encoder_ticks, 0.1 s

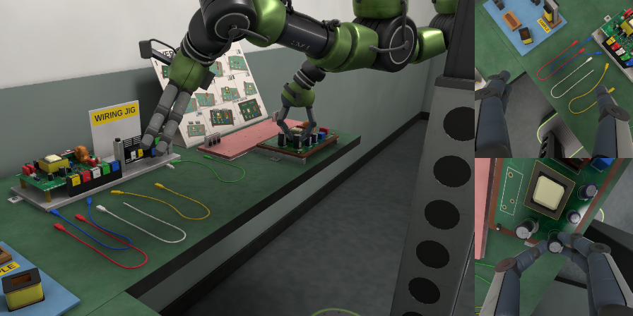R joints -43 -24 110 -11 -50 -162, 296 -39 69, -3 -3 -100, -87 -50 4, 12, tips 0 -15 144, 12 14 146, -12 14 145. L joints 70 -21 127 45 -95 64, 281 489 214, 30 40 -87, 73 -68 -6, 126, tips 0 75 145, 12 -74 147, -12 -74 147. Torso joints 837. Base. Camera -206 908 418, 56 -74 -37, -80 -60 1
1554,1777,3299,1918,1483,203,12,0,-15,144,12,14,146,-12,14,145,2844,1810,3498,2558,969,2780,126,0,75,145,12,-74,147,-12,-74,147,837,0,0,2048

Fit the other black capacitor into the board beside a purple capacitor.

1557,1792,3268,1926,1480,196,0,0,7,133,12,-6,137,-12,-5,137,2842,1811,3499,2558,969,2782,126,0,75,145,12,-74,147,-12,-74,147,837,0,0,2048
